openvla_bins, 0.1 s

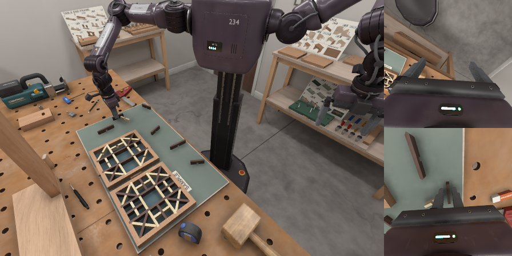R -410 -70 1059, 2 73 68, -61 -53 59, 20. L 450 -6 597, 2 73 68, 92 25 -29, 110. Base. Camera 702, -2 -73 -68

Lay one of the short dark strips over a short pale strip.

128 129 129 128 128 128 46 128 128 128 128 128 128 255 128 128 128
